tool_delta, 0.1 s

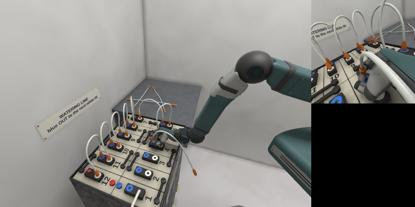R -28 583 537, -81 52 -28, -32 1 95, 1, tips 20 36 104, 21 59 109, 7 46 61. Base. Camera 1479, 0 54 84, 100 1 0

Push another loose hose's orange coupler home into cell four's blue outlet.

R500500500500500500499t500510495i500488492m500500501 B500500500
